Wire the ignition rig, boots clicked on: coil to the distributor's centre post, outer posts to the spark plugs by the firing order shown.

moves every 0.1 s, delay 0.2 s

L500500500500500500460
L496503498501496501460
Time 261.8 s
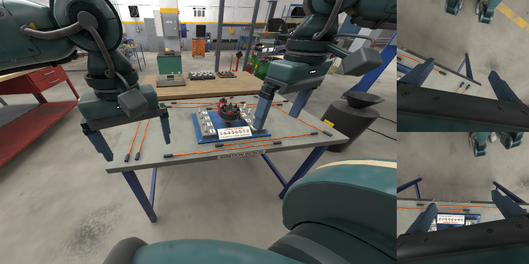C538 R548542314499600501409500458110e613499278 L469550298500600501409501457110e404509262 E475538

L491507495501490504460
L485510492502485506460
L482513491502481507460
L479515489503478508462
L476516487503476509500
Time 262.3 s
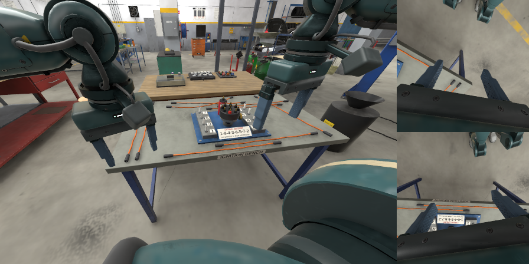C538 R548542314499600501409500458110e613499278 L464554296494600503418497443073e402508260 E475538

L476517486503475509500
L475517486503474509500
L475517486503474509500e494495491
L475517485503474510500
L476517485503474510500
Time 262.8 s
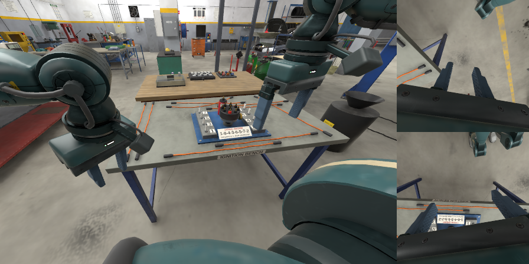C538 R548542314499600501409500458110e613499278 L451563289477597501454490412040e398507255 E475538

L477517485503474509500
L476517485504474509500
L476517485504474510500
L478516485503476509500
L480514486502478508500e496501496
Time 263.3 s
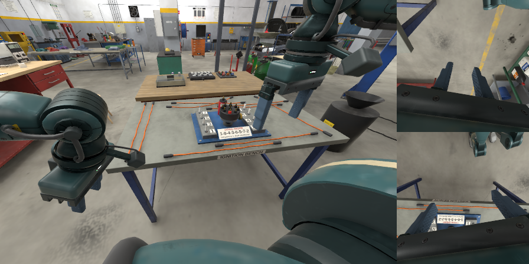C538 R548542314499600501409500458110e613499278 L438573281461592492504493400040e395506252 E475538

L483512488502480507500
L486510490502483506500
L490507493502489504500
hold
hold
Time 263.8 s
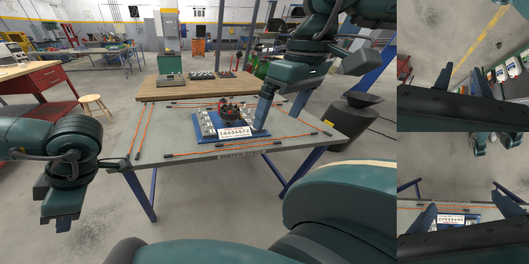C538 R548542314499600501409500458110e613499278 L428580274455587480541499409040e392507250 E475538

hold
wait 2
R501500500500501500500
R502501501500502500500
R504503502500504501500
R506504502499507502500
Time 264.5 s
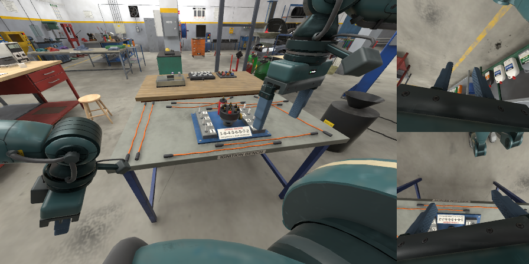C538 R548542314499600501409500458110e613499278 L428580274455587479542500409040e392508249 E475538

R508505502499509502500
R509507503499510502500e507510496
R509509504499512502500e507511496
R509511504499514502500
R510513504498515502500
